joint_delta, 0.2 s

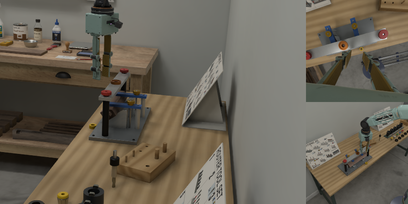R joints 8 20 103 0 57 39, 711 -94 1086, 1 0 -100, -72 -69 -1, 50. Torso joints 13. Camera 386 -1909 1558, 28 91 -30, 96 -27 6

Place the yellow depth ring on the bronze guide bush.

R510490532499483342500
